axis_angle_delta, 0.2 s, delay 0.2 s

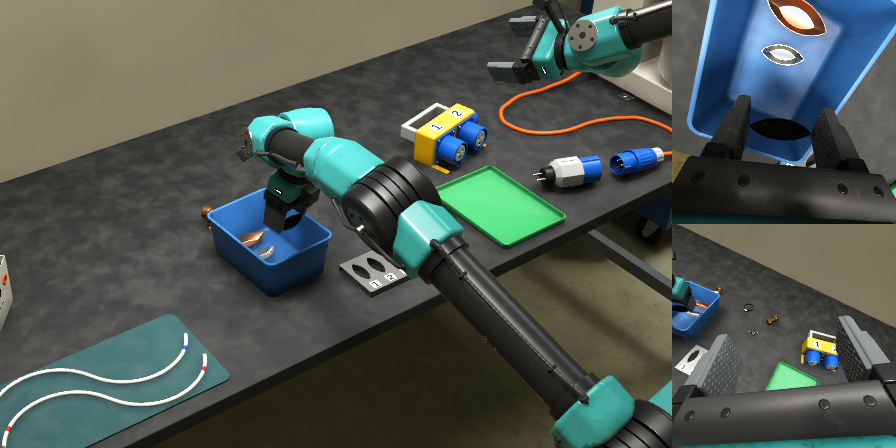R 632 -272 411, 93 18 -30, 30 -87 39, 94. L 826 70 125, 22 4 -97, 19 -98 0, 61. Camera -373 1176 1309, 56 -58 -59, -70 -71 3

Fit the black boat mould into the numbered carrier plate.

right position: 0.0 0.0 0.0
left position: -3.3 -3.1 1.7; rotation: 0.01 0.02 1.00 17.3; gripper: 5.9
